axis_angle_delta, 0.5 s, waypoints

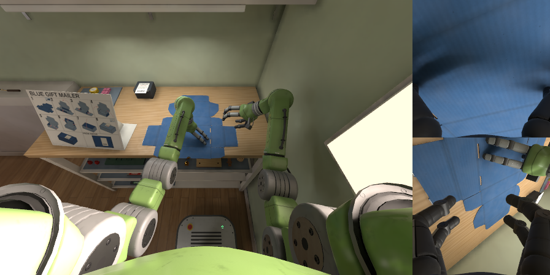R 585 -129 1001, 30 57 -76, 5 79 61, 73, tips 18 -45 146, 18 45 146, -18 45 146, -18 -44 146. L 579 94 856, 2 -1 -100, 39 92 0, 126, tips 18 101 127, 18 -103 128, -18 -102 129, -18 103 128. Base. Head 0 55. Camera 103 0 1534, 57 0 -82, 0 -100 0

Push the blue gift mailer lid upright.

right position: 3.6 1.0 -2.0; rotation: 0.99 -0.04 -0.10 19.7; gripper: 7.4; thumb: 0.0 -0.1 -0.1; index: 0.0 0.0 0.0; middle: 0.0 0.0 0.0; ring: 0.0 0.0 0.0
left position: -5.8 0.4 -1.2; rotation: 0.38 0.79 0.48 1.2; thumb: 0.1 0.0 0.1; index: 0.0 0.4 0.3; middle: 0.0 0.2 0.1; ring: 0.0 -0.3 0.2
base: 0.0 0.0 0.0
